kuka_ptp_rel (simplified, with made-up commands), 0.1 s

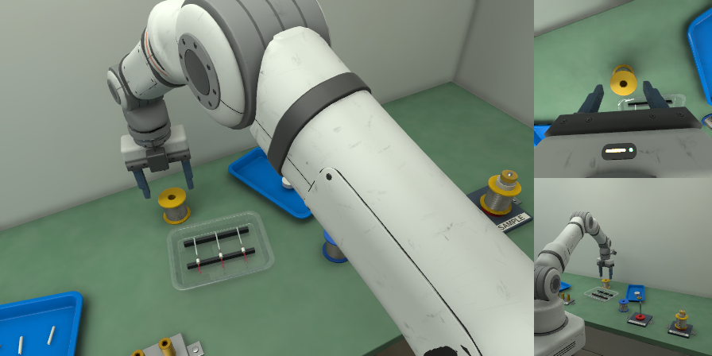R joints -22 60 62 0 57 22, 709 261 80, 1 0 -100, 0 -100 0, 72. Torso joints 536. Base. Camera 113 195 608, 72 -16 -68, -26 -96 -5

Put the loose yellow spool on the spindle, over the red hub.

PTP_REL {A1 -0.01, A2 0.37, A3 0.18, A4 0.00, A5 -0.54, A6 0.01}
